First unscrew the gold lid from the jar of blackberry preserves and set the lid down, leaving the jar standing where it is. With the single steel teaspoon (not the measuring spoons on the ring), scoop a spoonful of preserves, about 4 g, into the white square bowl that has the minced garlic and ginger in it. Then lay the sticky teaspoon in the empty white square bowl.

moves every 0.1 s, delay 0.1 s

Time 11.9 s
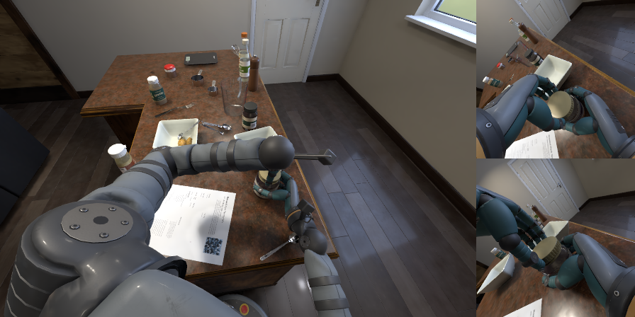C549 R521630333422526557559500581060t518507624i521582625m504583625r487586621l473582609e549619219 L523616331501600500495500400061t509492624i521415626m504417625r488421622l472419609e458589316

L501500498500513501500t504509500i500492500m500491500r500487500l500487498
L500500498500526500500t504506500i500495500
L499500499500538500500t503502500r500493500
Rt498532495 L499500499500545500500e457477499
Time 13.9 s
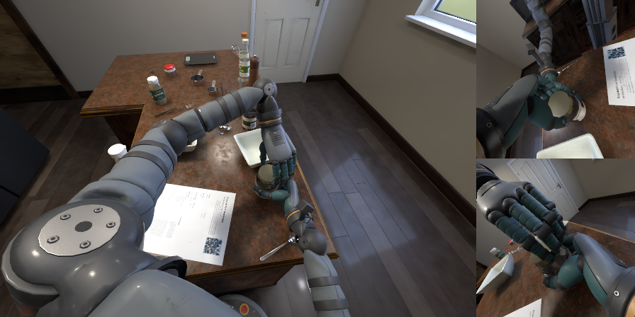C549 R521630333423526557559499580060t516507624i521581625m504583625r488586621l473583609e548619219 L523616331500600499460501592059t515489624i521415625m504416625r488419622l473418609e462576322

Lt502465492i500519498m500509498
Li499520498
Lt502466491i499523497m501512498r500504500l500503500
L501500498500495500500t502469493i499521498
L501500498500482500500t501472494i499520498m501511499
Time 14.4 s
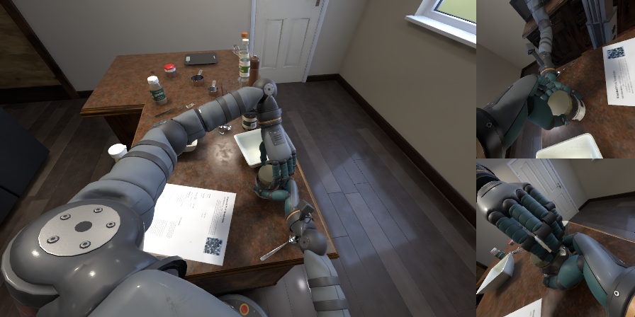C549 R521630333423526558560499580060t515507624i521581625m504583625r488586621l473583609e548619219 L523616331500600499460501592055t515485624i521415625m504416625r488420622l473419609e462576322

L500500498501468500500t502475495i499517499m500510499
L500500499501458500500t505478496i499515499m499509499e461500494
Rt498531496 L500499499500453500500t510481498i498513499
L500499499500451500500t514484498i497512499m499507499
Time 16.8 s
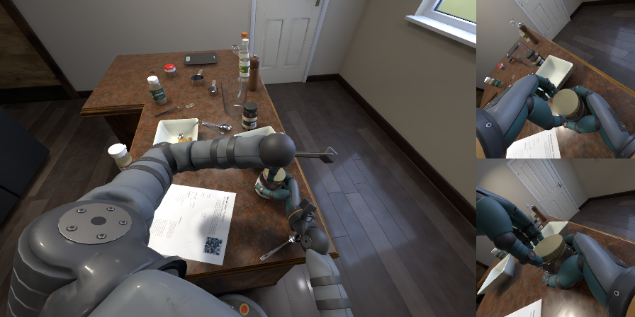C549 R521630333422526557559500581057t518509624i521582625m504582625r488585622l473582609e550619219 L522615331500600500495500400052t513486624i520419625m504419625r488423622l473421609e458588317

Rt500499500m500501500r500502500l500502500 L502494498t501500500i500498500m500500499r500499500l500499500e502491505
Rt499499500i500501500m500502500r500502500l500502500 L501493497t501501500i500497500m500498500r500497500l500497500e503490505
Rt499499500i500501500m500502500r500503500l500503500 L499493497t501502500i500497500m500497500r500496500l500496500e501489505
Rt500497500i500505500m500505500r500505500l500503500 L499493497500501501500t501507500i500494500m500494501r500491500l500491500e499488506
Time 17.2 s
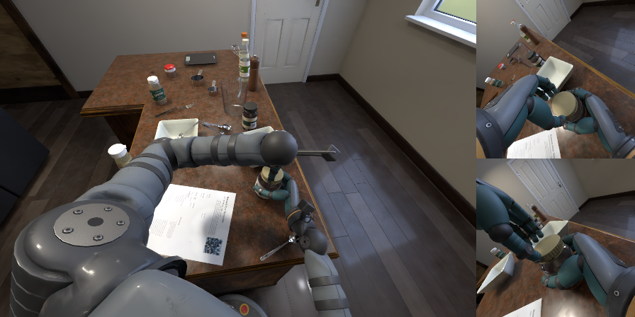C549 R521630333422526557559500581062t518506624i521584625m504584625r488587622l473584609e549619219 L523613331501600500495500400053t513486624i520417625m504419624r488422622l473420609e459585318

Rt499492500i500510500m500510500r500510500l500510498 L500495498500511500500t502512500i500489500m500489501r500487500l501491500e488483506
Rt498491500i500509500r500508500l500510497 L500498498500524500500t502513500i501489500m500488500r500486500l500488497e474481504
R501499498m500506500r500503500l500507498 L499499498500536500500i501494500m500492500
R501499497t498499500l500502499 L499500498500544500500
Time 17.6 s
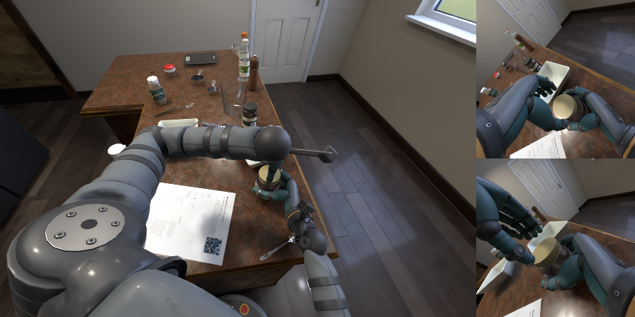C549 R521630333422526557559500580079t517499624i521593625m504593625r488596622l472594607e548619219 L523611331500600500478500403075t514497624i520406626m504408626r488409622l473408608e453578321

R502498495t499502500 L500500498500548500500i500501500l500499500
R503498495 L501499498500549500500
R503499496 L501499499500548499500
R502499496 L500499500500545499500
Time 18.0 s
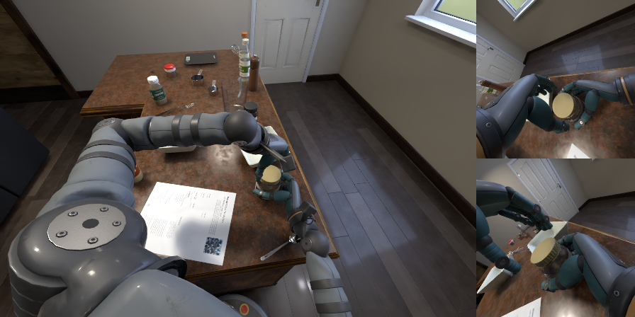C549 R522630332422526557559500580081t515498624i521594625m504595625r488595622l473594607e550620218 L523611330499600499420499440081t515502624i521405626m504405625r488405622l472404606e437571317

L500499500501543499500
L500499499501542499500
L501499499500543500500
L501500498500546500500
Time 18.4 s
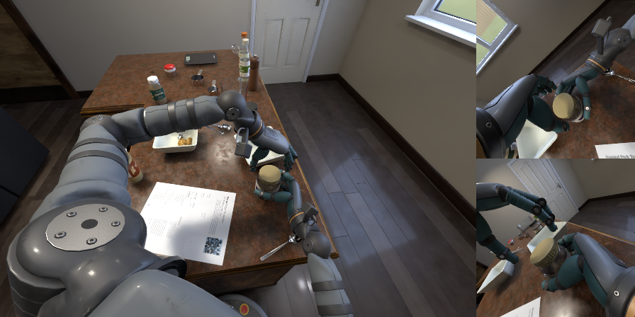C549 R522629331422526557559500580081t515498624i521594625m504595625r488595622l473594607e550620217 L523611331500600500400500501081t515502624i521405626m504405625r488405622l472404607e435569317

L501500498500549500500
L500499498500550500500
L500499497500548499500e543498510
R500499498 L500500498501541499500
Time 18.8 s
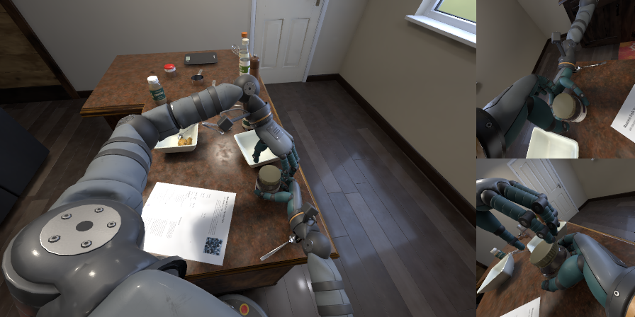C549 R522630331422526557559500580081t515498624i521594625m504595625r488595622l473594607e550620217 L523611331500600499426500567081t515502624i521405626m504405625r488405622l472404607e450572321

L500499498501530500500
L499499498501516501500
hold
L499500499500500500500
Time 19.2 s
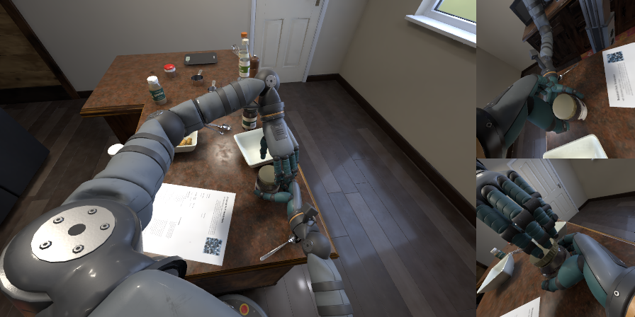C549 R522630331422526557559500580081t515498624i521594625m504595625r488595622l473594607e549620217 L523611330500600500463501593081t515502624i521405626m504405625r488405622l472404607e461571324

hold
hold
R502499498 L501503496t500498500r500501500l500501500
R502499497 L500507495t500497500i500502500m500503500r500502500l500502501
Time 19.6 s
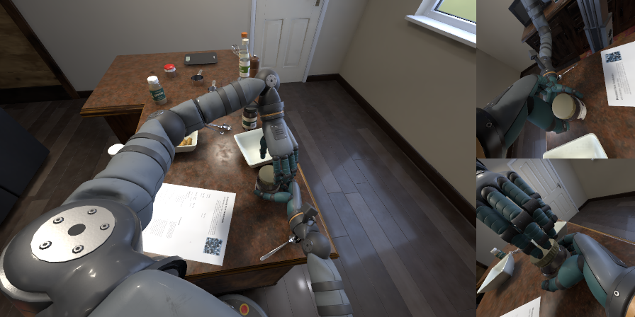C549 R522630331422526557559500580081t515498624i521594625m504595625r488595622l473594607e549620217 L523611331500600499464501593081t515502624i521405626m504405625r488405622l472404607e462571324

R502499497 L499511496t500495501m500501500r500503500
L499512497t500488501i500506501m500503500r500506500l500504502
R501500498 L500510497t500495500i500504500m500504500r500504500l500510502
L500507498t500493500i500508500m500510500r500507500l500511502
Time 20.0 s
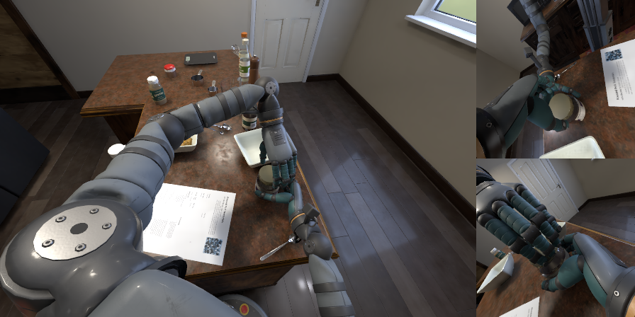C549 R523630331422526557559500580081t515498624i521594625m504595625r488595622l473594607e550620216 L522615330500600499464501593073t515496625i521408626m504407625r488408622l472406608e461573323

L500504498t500505499i500509499m500512500r500511500l500511500
Li500510500m500512500r500511500l500504500
Lt500501500m500507500
Rt500504500i500495500m500497500r500498500l500497501 Lt501484500i500504500m500502499l500499500
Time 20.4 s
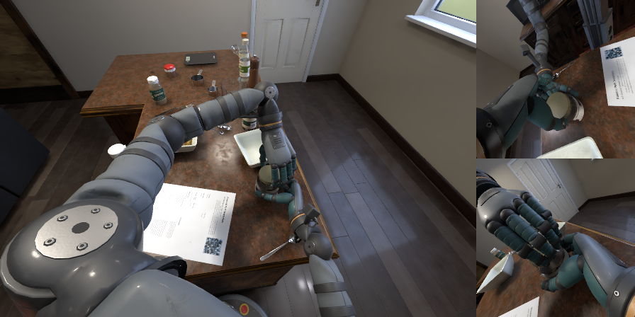C549 R523630330422526557559500580081t515498624i521594625m504595625r488595622l473594607e550620216 L522617329500600499463501593062t515496624i521419625m504419626r488420622l473420609e461574323

Rt500510500i500490500m500492500r500493500l500491502 Lt502470497i500509499m500504499l500501500
Rt500513500i500486500m500488500r500489500l499487501 Lt502462493i500515497m500508498
R500499498t500513500i500488500m500488500r500489500l499491500 Lt502466493i499517496m500510497
Rt500502500i500498500m500501500l499500499 Lt502465492i499522496m500515497r500504500l500504500
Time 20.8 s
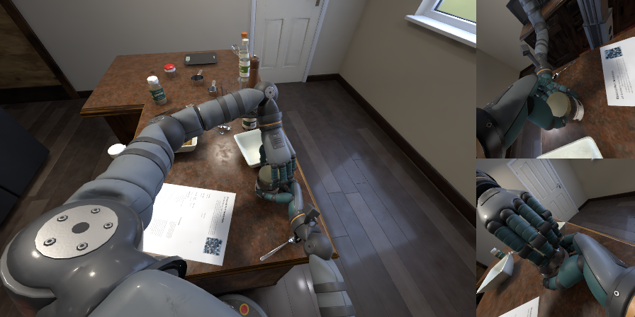C549 R523630330422526557559500580068t515505624i521587625m504588625r488589622l473584611e550620216 L522617330500600499463501593055t515489625i521420626m504419626r488422622l472420609e461574323

Rt500517500i500493500m500500499r500499500l500503499 Li499523496m501516497
Rt501532497i500487500m500496499r500498499
Rt502541493i500480498m500491498r500497499l500499500 Lt501465491m501516496
Rt502538493m500490499l500499500 Lt501464491r500505499l500501500
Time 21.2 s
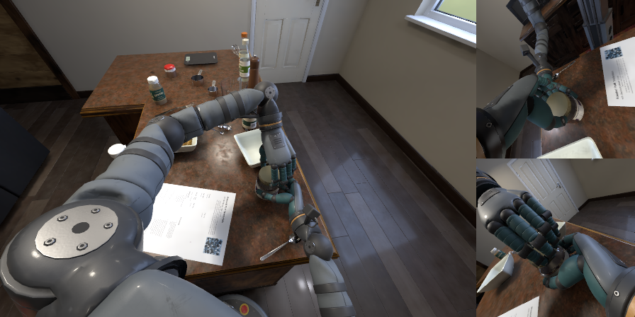C549 R523630330422526557559500581066t515506624i521587625m504587625r487587622l473583609e551620216 L522617329500600499463501593054t516489625i521420625m504420626r488425622l472424609e461574323

Rt502538493i500478498m500489499l500498500
Rr500495500
Rl500499500
Rl500501500
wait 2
Rl500499500 L500499498501491500500
L501498497501481500500
L501498497500471500500
